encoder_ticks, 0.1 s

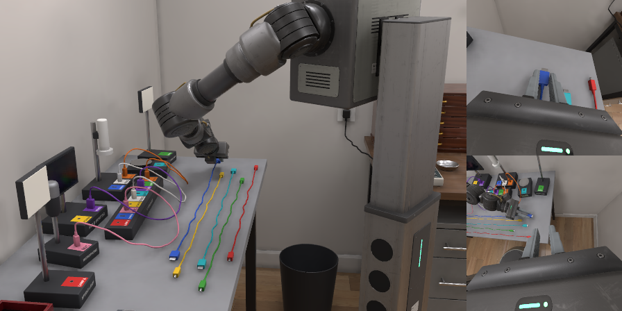R joints 60 59 -40 119 -72 -5 -89, 539 -271 344, 45 54 -71, 77 -64 0, 20. L joints 54 20 -95 75 -9 -8 -118, 590 -24 44, 41 -71 -57, -86 -51 1, 20. Torso joints 863. Base. Camera -653 1240 625, 65 -70 -31, -74 -67 -2
2727,2721,1592,3407,1224,1997,1039,20,2660,2273,971,2906,1951,1953,709,20,863,0,0,2048

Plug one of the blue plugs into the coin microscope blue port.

2728,2721,1592,3408,1223,1996,1040,20,2675,2336,1038,3021,1903,1913,856,0,863,0,0,2048
